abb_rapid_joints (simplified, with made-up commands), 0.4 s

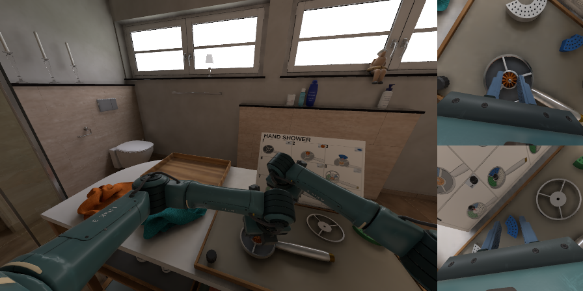R joints 76 12 -73 71 -137 97 86, 615 -89 81, 41 -26 -88, -55 -84 -1, 39. L joints 78 12 -86 101 -123 100 105, 458 5 49, 36 13 -92, 34 -94 0, 30. Torso joints 257. Base. Camera 118 28 482, 88 28 -38, 30 -95 0
T_ROB_R: MoveAbsJ [76.1,11.5,-73.0,71.4,-136.8,97.1,85.8], v10, fine, tool0;
T_ROB_R: g_MoveTo 39.1;
T_ROB_L: MoveAbsJ [77.9,12.4,-86.4,100.8,-123.4,99.7,105.1], v10, fine, tool0;
T_ROB_L: g_MoveTo 30.4;
Set_torso [256.6];
Set_base [0.0,0.0,0.0];

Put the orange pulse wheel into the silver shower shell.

T_ROB_L: g_MoveTo 42.4;
Set_base [-0.1,-0.1,0.0];
